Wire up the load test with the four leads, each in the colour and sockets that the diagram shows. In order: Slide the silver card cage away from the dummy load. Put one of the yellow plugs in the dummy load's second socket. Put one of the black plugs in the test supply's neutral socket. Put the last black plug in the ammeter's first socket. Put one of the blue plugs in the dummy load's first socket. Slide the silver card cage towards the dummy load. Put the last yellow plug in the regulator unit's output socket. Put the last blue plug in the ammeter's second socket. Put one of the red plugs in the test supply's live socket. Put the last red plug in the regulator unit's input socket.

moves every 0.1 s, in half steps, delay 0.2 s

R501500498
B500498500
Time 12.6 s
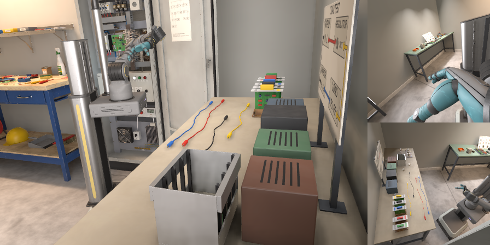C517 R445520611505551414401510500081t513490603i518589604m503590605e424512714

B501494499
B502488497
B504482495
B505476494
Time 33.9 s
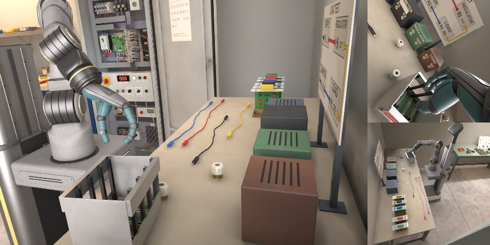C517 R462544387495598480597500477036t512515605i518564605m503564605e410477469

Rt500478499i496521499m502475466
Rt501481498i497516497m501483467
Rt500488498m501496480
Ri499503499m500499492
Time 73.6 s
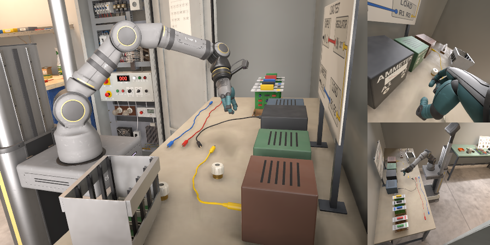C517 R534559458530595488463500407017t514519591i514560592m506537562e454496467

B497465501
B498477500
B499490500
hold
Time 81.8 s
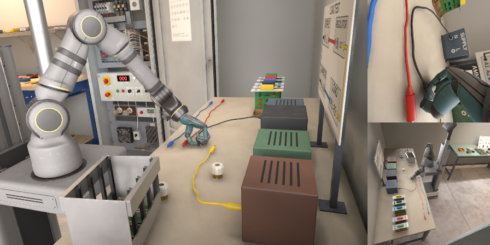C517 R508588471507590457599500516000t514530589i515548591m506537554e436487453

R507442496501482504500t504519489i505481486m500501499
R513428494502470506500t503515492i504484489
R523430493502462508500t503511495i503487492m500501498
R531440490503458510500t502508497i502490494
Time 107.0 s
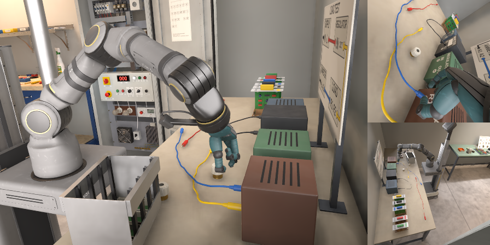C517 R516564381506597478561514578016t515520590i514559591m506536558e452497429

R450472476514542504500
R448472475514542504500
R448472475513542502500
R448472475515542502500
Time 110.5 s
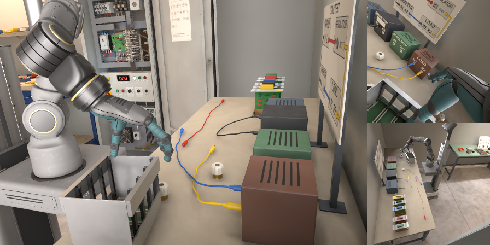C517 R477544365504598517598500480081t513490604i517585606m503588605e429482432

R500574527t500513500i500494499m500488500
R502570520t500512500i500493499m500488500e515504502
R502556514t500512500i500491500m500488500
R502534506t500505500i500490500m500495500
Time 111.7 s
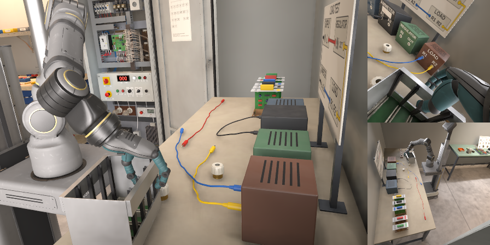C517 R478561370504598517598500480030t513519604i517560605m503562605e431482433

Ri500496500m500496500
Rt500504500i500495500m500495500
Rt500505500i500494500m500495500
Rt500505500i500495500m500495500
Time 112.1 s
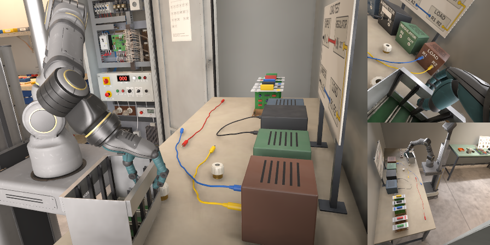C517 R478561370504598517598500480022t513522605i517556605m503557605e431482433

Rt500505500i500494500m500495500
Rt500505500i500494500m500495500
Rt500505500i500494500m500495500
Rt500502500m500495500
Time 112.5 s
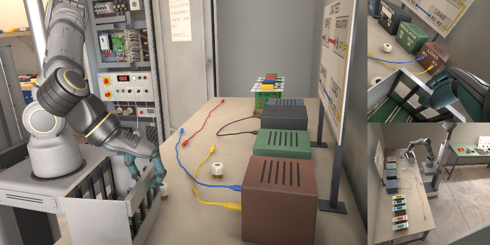C517 R478561370504598517598500480010t513527605i517549606m504550605e431482433

Rt500500499i500499499m500495500
Rt501518494i499487495m500495498
Rt504533483i499478489m501491494
Rt506543473i498471483m501486491
Rt506541473i499471482
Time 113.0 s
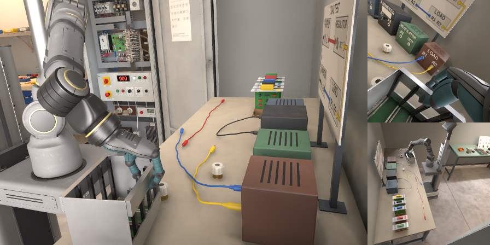C517 R478561370504598517598500480005t513529605i517547606m504547605e431482433

Ri498471482
hold
hold
R516498497500498500500
R530496497500496500500
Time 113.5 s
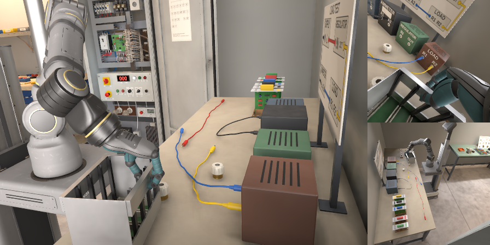C517 R478561370504598517598500480004t513530604i518546606m502547605e430482433

R547496496500492500500
R553496496500490500500
R558496496500490500500
R558496498500490500500
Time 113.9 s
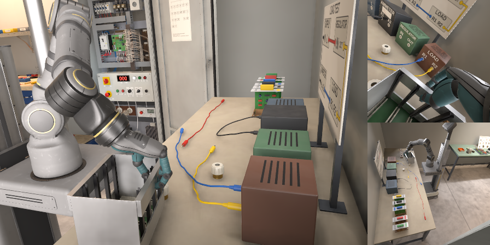C517 R483561370503598517599500484004t513530604i518546605m502547605e435484432

R559496500500490500500
R559498500499490498500
R559498502499490498500e534524494
R558498503499490498500e532526494
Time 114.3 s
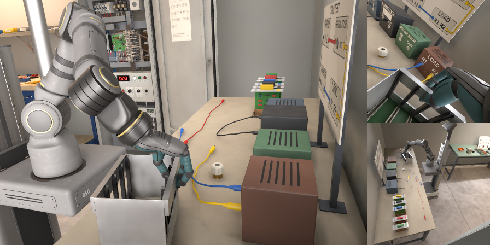C517 R493561370501598517599501490004t513530604i518546605m502546605e441488430

R558498505499492498500e530524495
R558498503499492498500
R554496504
R545496503499494498500
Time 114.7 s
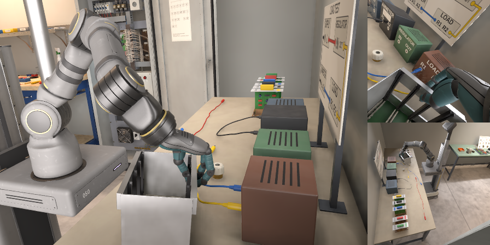C517 R502561370500599517600501495004t513530604i518546605m502547605e447492429

R528496504
R515496502
hold
hold
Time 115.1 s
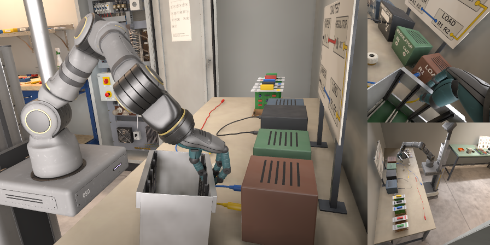C517 R508561370500599517600501498004t513530604i518546606m502546605e449494428

hold
R504496501
R504494501
R504492499
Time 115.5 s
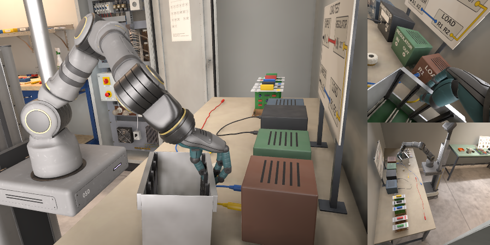C517 R508561371500599517600500498004t513530604i518546605m502546605e449494428

R504492499
hold
hold
hold
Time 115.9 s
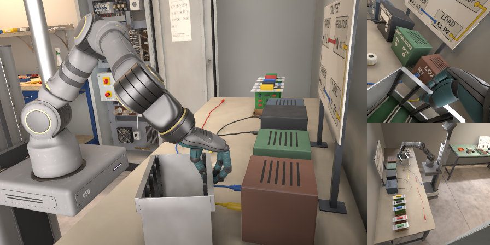C517 R508561371500599517600500498004t513530604i518546606m502546605e449494428

hold
R500494500
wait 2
R499500498i498471482m503486491
R499502498
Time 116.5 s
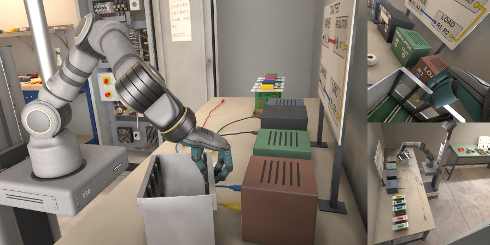C517 R508560371501599517600500498004t513530604i518546606m502546605e448494428

R497502499
hold
hold
hold
R497500499t502523490i499484493m502492496
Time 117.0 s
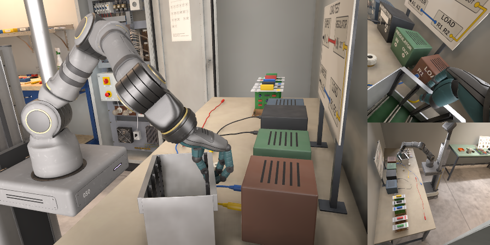C517 R509561371501599517600500498004t513530604i517546606m501546604e449494428

Rt500501500i500499500m500499500
Rt500499500i499501500m500501500
Rt500499500i499501500m500501500
Rt500499499i499502499m500502499
Rt500498499i500502499m500502499
Rt500493499i500509499m500509500
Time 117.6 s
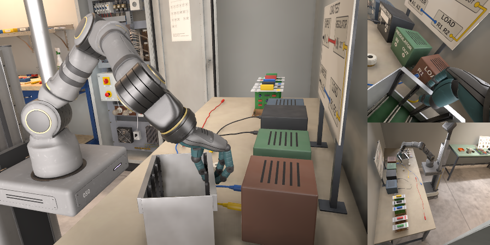C517 R508561371501599517600500498009t513527605i518549606m501548605e449494428

Rt500489500i500513500m501513501
Rt500489500i500512500m501512501
Rt500493500m502507500
Rt500497500
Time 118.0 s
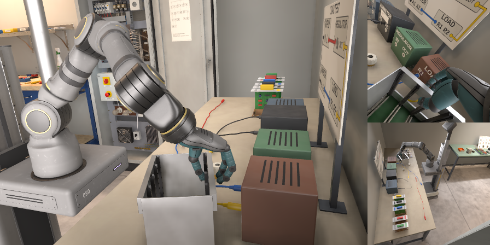C517 R508561371501599517600500498027t513519604i517559605m502559605e449494428

Rm501501500
R499490498
R500472494
R499454498
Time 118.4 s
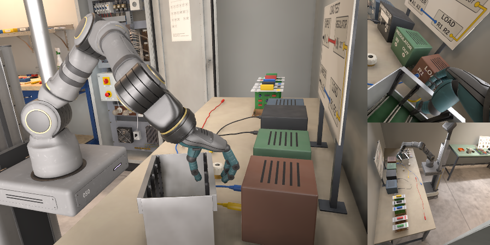C517 R508561371500599517600500498036t513515604i517564605m503564605e449494428

R499442511
R500442534e476478529
R503450562e466470544
R502464573e463470547
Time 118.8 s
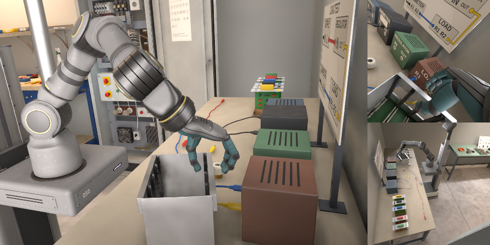C517 R508553371501599517600500498037t513515604i517564605m503564605e445491430

R502476565
R501486542
R500492521
hold
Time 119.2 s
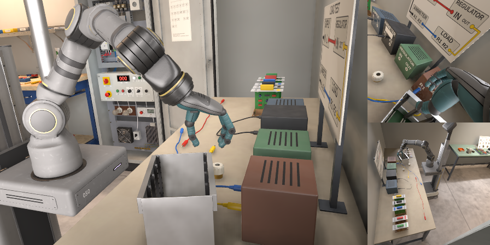C517 R509546383501599517600500498037t513515604i517564605m503564605e439487437

hold
hold
hold
Rt500498501i500504501m500496498
Rt499490502i498512502m500484489
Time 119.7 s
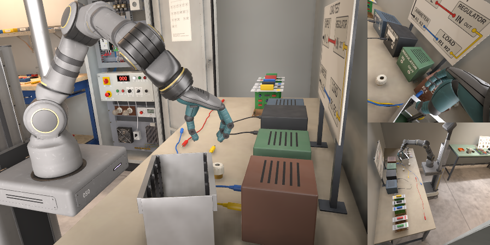C517 R509546385501599517600500498037t513515604i517564605m503564605e438486438

Rt500482501i497520500m501477476
Rt500479498i496519497m502479464
Rt500485497i497512497m501491472
Rt500492498m501497486
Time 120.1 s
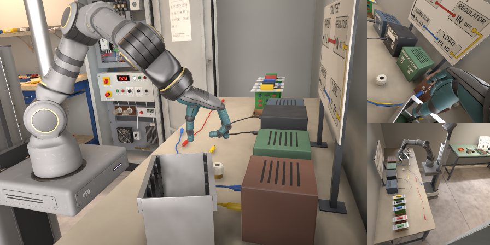C517 R509546385501599517600500498051t513498605i515584606m504540580e438486438

Rm500499494
Rm500499496
B500501500
B499507500
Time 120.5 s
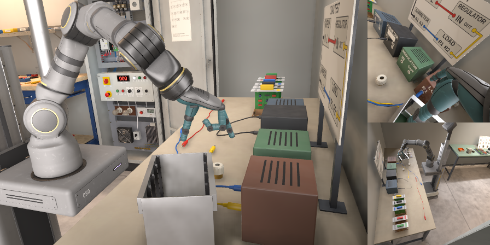C517 R509546385501599517600500498060t512490603i513588604m505537563e438486438

B496519500
B494533500
R502498506500500500500 B491545500
B490554500
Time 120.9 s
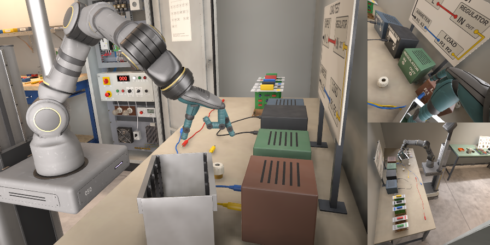C517 R510546391501598517600500498060t512490603i513589604m505537562e439486445

B489560500
R501500502 B489561500
B488559501
B489554501
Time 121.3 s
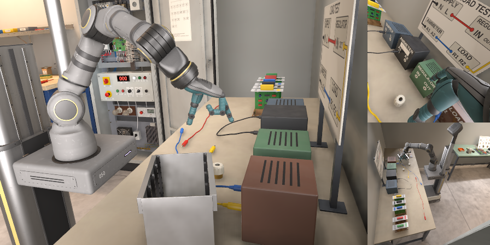C517 R514546417501598517600500498060t512490603i513589604m505537562e443486469

B491547500
B494536500
B496522500
B498509500
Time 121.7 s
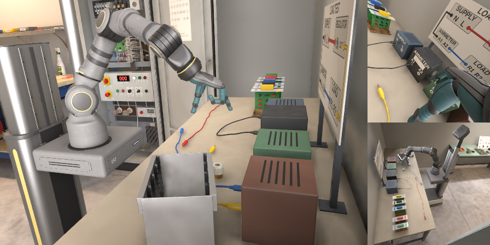C517 R517546438501599517600500498060t512490603i513589604m505537562e446486490

hold
hold
hold
hold
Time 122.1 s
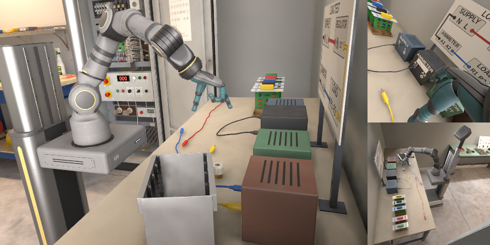C517 R517546439501598517600500498060t513490603i513589604m505537562e447486492

hold
R500502500i500499500
R499514504504506499500t500505501i500494501
R497532509506512500500t501509500i500490497
R493556519510518499500t500512495i500486489
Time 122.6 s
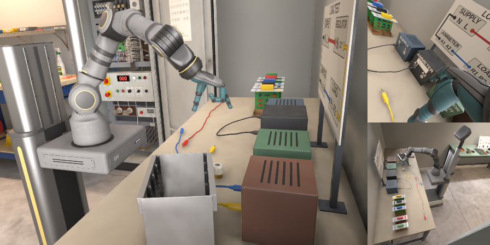C517 R517546440501598517600500498060t512490603i513587604m505537562e447486492

R491576526514524498500t500513488i500487487
R491590532518530497500t499511487i500490490e502502512
R490598535518532497500t500510491i500490496e508506512
R490598535518530497500t501511496i501492499e514508510
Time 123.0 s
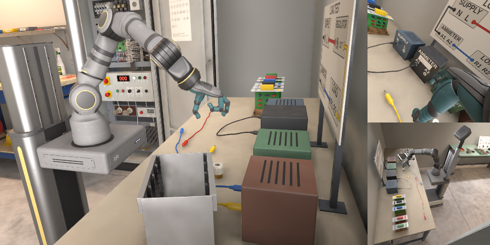C517 R516557444504597524599499486034t513506597i513569593m505537562e446486494

R489590531516528497500t501509499e514510506
R490570522514524498500t500504500
R494548514510518497500t500501500
R497526509
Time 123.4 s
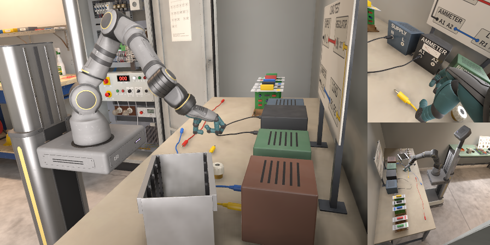C517 R514573450512594533595500467019t514517591i514560591m505537562e448488495

R499510503502504499500t500498500i500499500
R500502500t500503499i500495499m500500499
Rt500502500i500499500m501500500
Ri500501500
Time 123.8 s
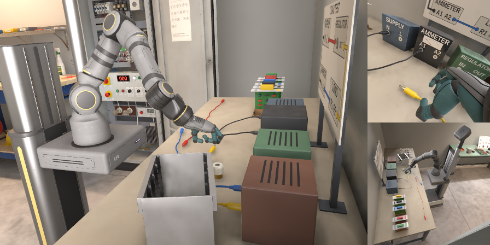C517 R514578452515592535592500462018t513517591i514560591m505537562e449488495

R501500502m500500501
R506508513
R515516527500498500500
R520532538
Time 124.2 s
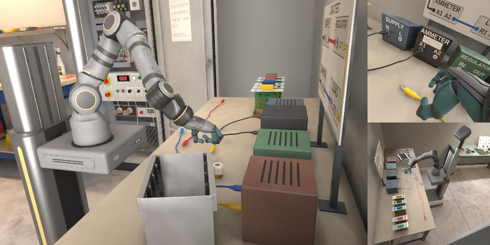C517 R514578452515592535592500462016t514520591i514559591m505537562e449488495

R521542541500498500500
R516546531
R509542516
R503528503
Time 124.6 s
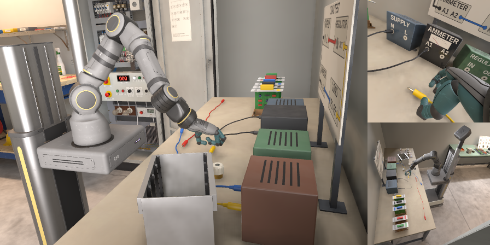C517 R517584459514592535593500463016t513520591i514560591m505537563e452491498

R500512500
hold
Rt500499500
hold
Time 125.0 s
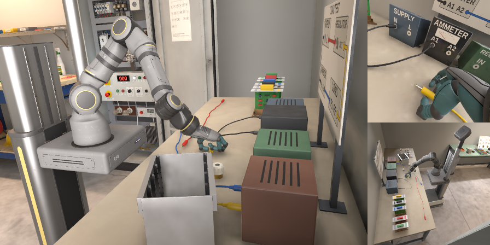C517 R518588460514593535593500463016t514520591i514560591m505537562e455493498

Rt501503500i500498500
Rt501505500i500495500
hold
Ri500495500
Rt500502500i500495500
